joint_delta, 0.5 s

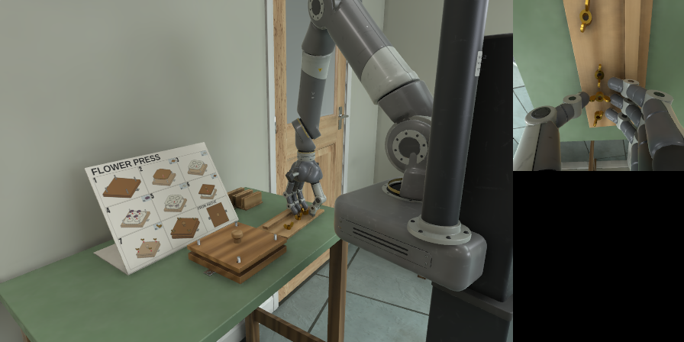R joints -6 33 -20 122 14 33 -48, 499 -90 837, 0 0 -100, 99 15 0, 34, tips 0 -27 175, 30 24 177, 0 30 179, -30 24 177. Torso joints 753. Base. Camera -293 671 1279, 79 -55 -27, -58 -81 -3

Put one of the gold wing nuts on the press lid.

R367452437506471560685485t500505499i500500500m500491498r500500500 B500500500
